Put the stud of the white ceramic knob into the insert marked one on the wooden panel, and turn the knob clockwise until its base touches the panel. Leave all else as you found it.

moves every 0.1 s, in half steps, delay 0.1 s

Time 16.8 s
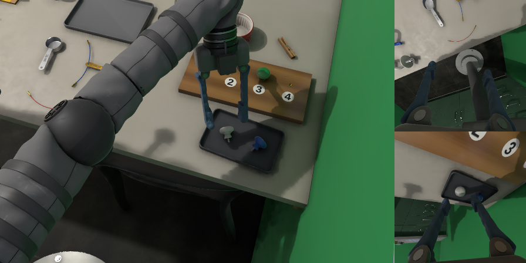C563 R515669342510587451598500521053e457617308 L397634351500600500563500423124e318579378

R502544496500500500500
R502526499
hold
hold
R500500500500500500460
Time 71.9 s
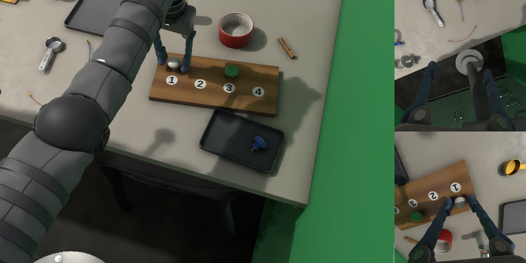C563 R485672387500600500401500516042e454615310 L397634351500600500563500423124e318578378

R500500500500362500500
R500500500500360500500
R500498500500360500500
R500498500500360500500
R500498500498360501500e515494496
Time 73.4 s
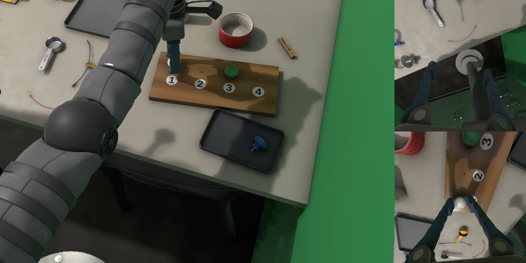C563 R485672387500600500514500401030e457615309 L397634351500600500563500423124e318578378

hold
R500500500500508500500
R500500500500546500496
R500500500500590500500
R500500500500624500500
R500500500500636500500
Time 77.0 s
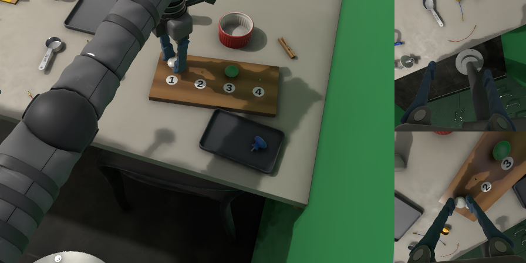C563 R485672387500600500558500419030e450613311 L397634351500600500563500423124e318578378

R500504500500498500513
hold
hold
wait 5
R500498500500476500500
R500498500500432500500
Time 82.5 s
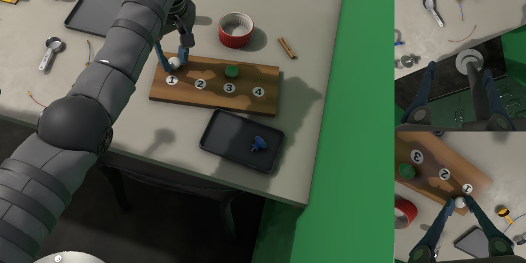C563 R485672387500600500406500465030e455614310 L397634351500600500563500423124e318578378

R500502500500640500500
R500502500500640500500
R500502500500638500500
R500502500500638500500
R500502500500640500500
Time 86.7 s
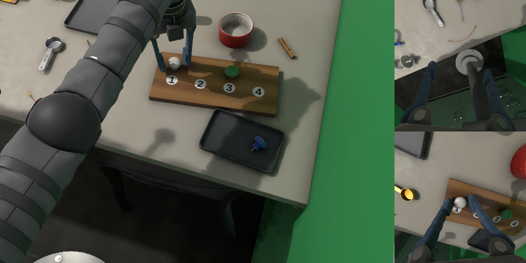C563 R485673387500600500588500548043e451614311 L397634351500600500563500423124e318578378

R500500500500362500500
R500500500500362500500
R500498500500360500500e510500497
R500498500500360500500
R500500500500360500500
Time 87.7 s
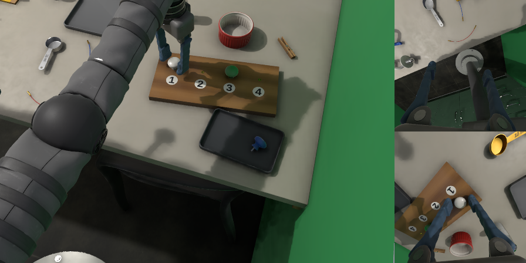C563 R485673387500600500416500554043e453614310 L397634351500600500563500423124e318578378

R500500500500362500500
R500500500500360500500e512504496
R500500500500360500500
R502500499500360500500
R500498500501360502500
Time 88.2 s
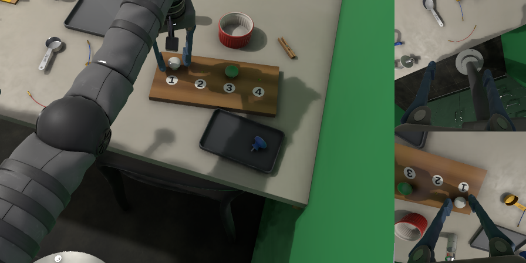C563 R485673387501600500410500456043e454615309 L397634351500600500563500423124e318578378

R500498500500360503500
R500498500498360501500
R500500500500362500500
R500500500500368500500
R502502499500406500500
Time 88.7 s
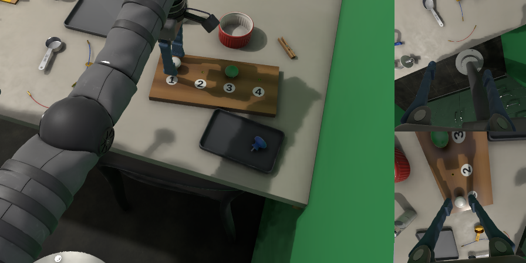C563 R485672387500600500492500400043e456615309 L397634351500600500563500423124e318578378

hold
R500500500
R500500500500496500484
hold
hold
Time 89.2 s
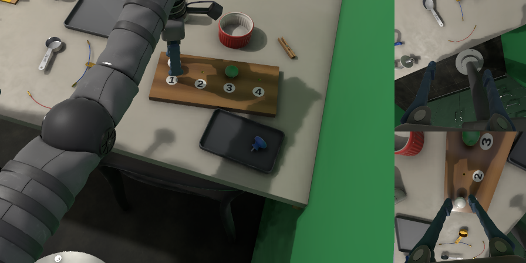C563 R485672387500600500514500401043e456615309 L397634351500600500563500423124e318578378

hold
hold
hold
R500500500500508500500
R498500501500546500495
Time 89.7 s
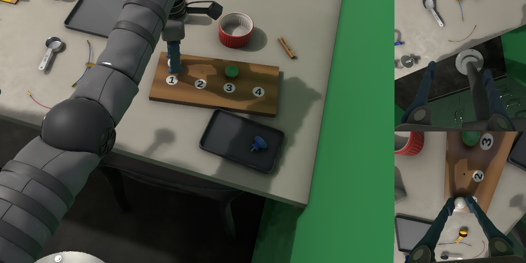C563 R485672387500600500513500401031e456615309 L397634351500600500563500423124e318578378

R500500500500590500500
R500500500500624500500
R500500500500636500500
R500500500500638500500e500502500
R500500500500638500500
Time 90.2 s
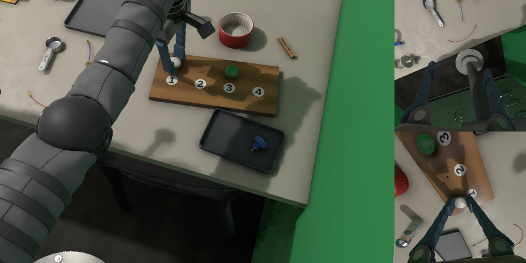C563 R485672387500600500436500423030e455614310 L397634351500600500563500423124e318578378

R500500500500640500500
R500500500500640500500
R500500500500640500500
R500500500500640500500
R500500500500640500500
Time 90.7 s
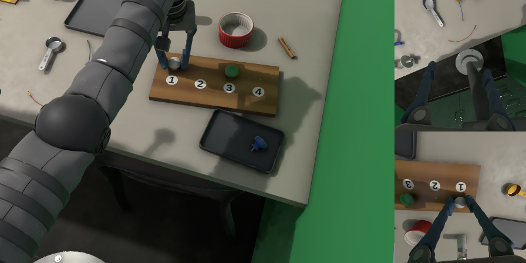C563 R485673387500600500401500516030e454614310 L397634351500600500563500423124e318578378

R500500500500640500500
R500502500500640500500
R500502500500638500500
R500502500500638500500
R500502500500640500500
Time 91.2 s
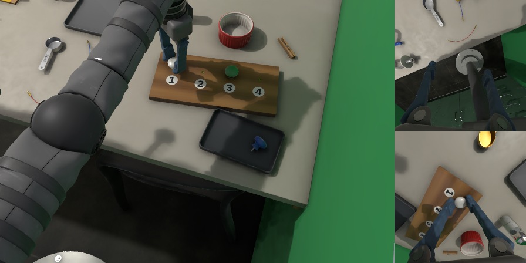C563 R485673387500600500463500593030e452614310 L397634351500600500563500423124e318578378

R500502500500640500500e500502500
R500502500500640500500
R500502500500640500500
R500502500500640500500
R500502500500640500500
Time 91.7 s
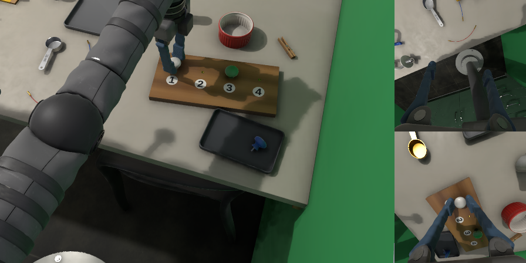C563 R485673387500600500561500579030e451614311 L397634351500600500563500423124e318578378

R500502500500640500500
R500502500500640500500
R500502500500640500500
R500502500500640500500
R500504500500638500500
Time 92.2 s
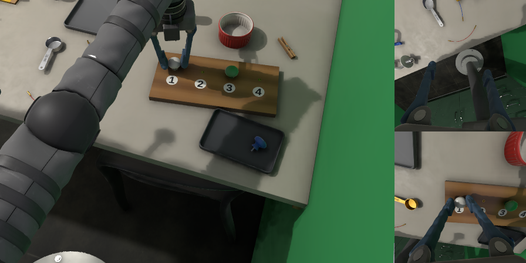C563 R485673387500600500599500488030e450614311 L397634351500600500563500423124e318578378

R500504500500638500500
R500504500500632500500e503502498
R500504500500594500500
R500504500500550500500
hold
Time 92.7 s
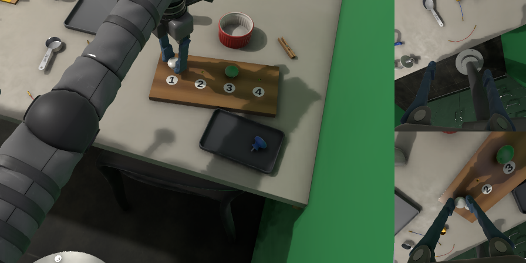C563 R485673387500600500560500420030e450614311 L397634351500600500563500423124e318578378

hold
hold
hold
R500502500500498500512
hold
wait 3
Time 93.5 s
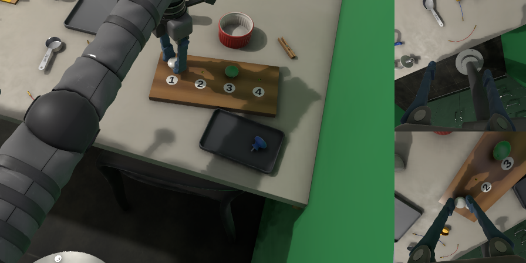C563 R485673387500600500558500419039e450614311 L397634351500600500563500423124e318578378

R500500500
R500500500500476500500
R500500500500432500500
R500500500500392500500
R500500500500370500500
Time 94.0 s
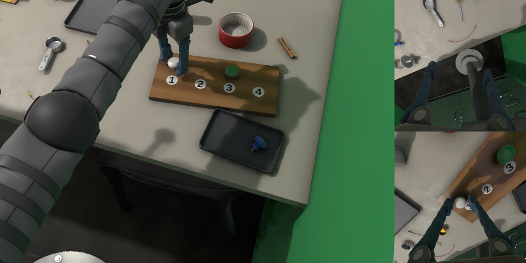C563 R485673387500600500575500434042e450614311 L397634351500600500563500423124e318578378

R500500500500362500500
R500500500500360500500
R500500500500360500500
R500498500500360500500
R500498500500360500500
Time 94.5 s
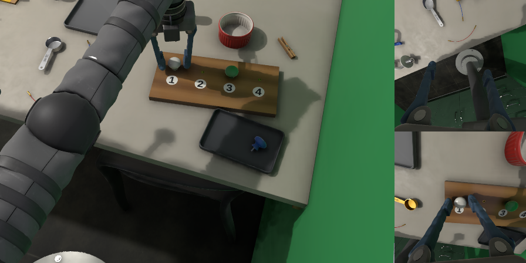C563 R485673387500600500596500529042e451615311 L397634351500600500563500423124e318578378

R500498500500360500500
R500500500499360498500e510500497
R500500500499360498500
R499500498500362500500
R499500498500362500500
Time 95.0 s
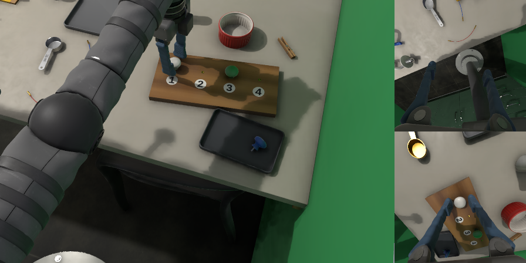C563 R485673387500600500524500597042e452614310 L397634351500600500563500423124e318578378

R500500500500362500500
R501500502500360500500
R501500502500360500500
R500500500500360500500
R500500500500360500500
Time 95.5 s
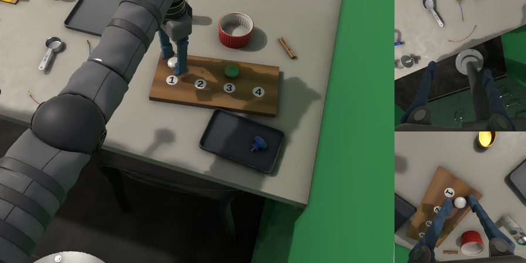C563 R485673387500600500429500571042e453615310 L397634351500600500563500423124e318578378

R500500500500360500500
R500498500500360500500e512498496
R500498500500360500500
R500500500500360500500
R500500500498362501500
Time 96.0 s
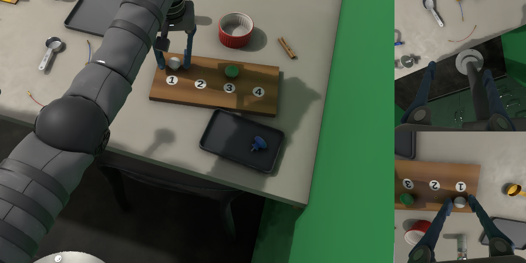C563 R485673387501600500403501475042e454616309 L397634351500600500563500423124e318578378

R500500500498360501500
R500498500500360500500
R500500500500360500500
R500500500500362500500
R500500500498386501500
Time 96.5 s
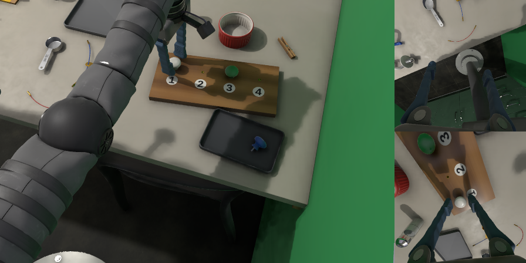C563 R485673387501600500472500404042e455615309 L397634351500600500563500423124e318578378

R500500500498430501500
hold
R500500500500492500500
R500500500500498500484
hold
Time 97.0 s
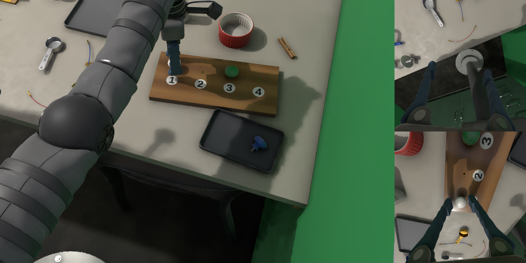C563 R485672387500600500513500401042e456614309 L397634351500600500563500423124e318578378

hold
hold
hold
hold
R500500500500524500496
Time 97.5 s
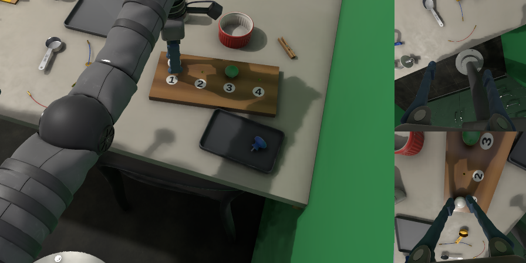C563 R485673387500600500513500401030e456614309 L397634351500600500563500423124e318578378

R500500500500568500500
R500500500500610500500
R500500500500632500500e500512497
R500500500502638499500
R500500500500638500500
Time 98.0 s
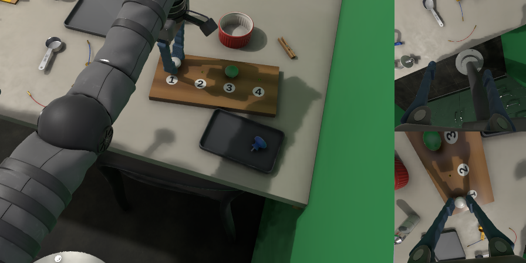C563 R485673387500600500444500417030e455614309 L397634351500600500563500423124e318578378

R500500500500638500500
R500500500500640500500
R500500500500640500500
R500500500500640500500
R500500500500640500500
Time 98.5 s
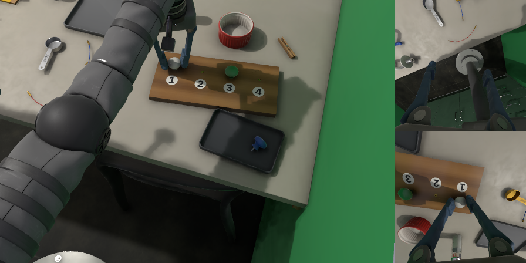C563 R485673387500600500400500505030e454614310 L397634351500600500563500423124e318578378

R500500500500640500500
R500502500500640500500
R500502500500638500500
R500502500500638500500
R500502500500640500500e500500500
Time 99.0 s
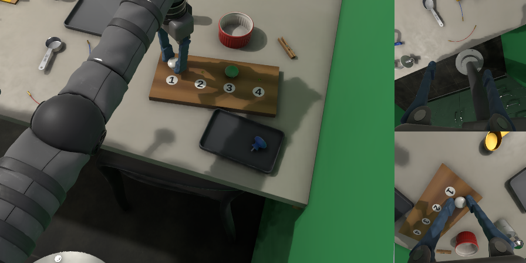C563 R485673387500600500453500588030e452615310 L397634351500600500563500423124e318578378

R500502500500640500500
R500502500500640500500
R500502500500640500500
R500502500500640500500
R500502500500640500500
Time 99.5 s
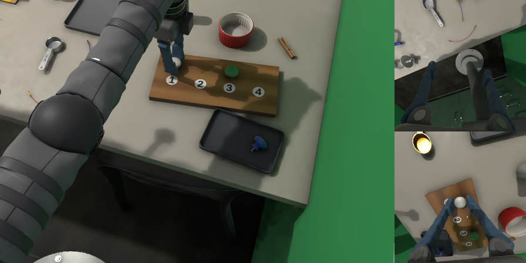C563 R485673387500600500553500585030e451615311 L397634351500600500563500423124e318578378

R500502500500640500500
R500502500500640500500
R500502500500640500500
R500502500500638500500
R500502500500638500500
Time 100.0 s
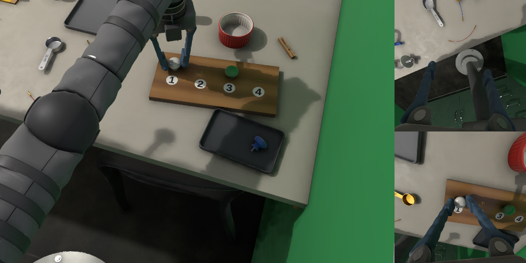C563 R485673387500600500600500498030e450614311 L397634351500600500563500423124e318578378

R500504500500640500500e504500499
R500504500500640500500
R500504500500616500500
R500504500500570500500
R500504500500530500500
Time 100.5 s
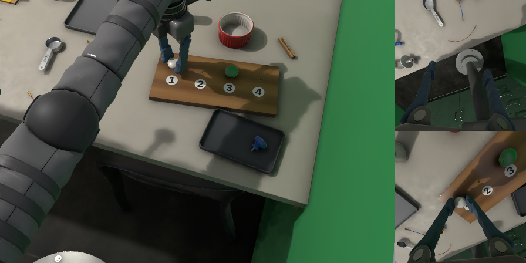C563 R485673387500600500561500421030e450613311 L397634351500600500563500423124e318578378

hold
hold
hold
R500502500500500500512
hold
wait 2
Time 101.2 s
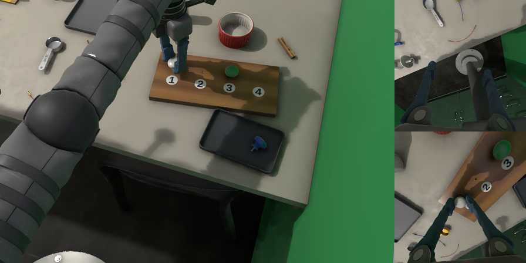C563 R485673387500600500558500418030e450613311 L397634351500600500563500423124e318578378

hold
hold
R500500500500492500500
R500500500500454500500
R500500500500410500500
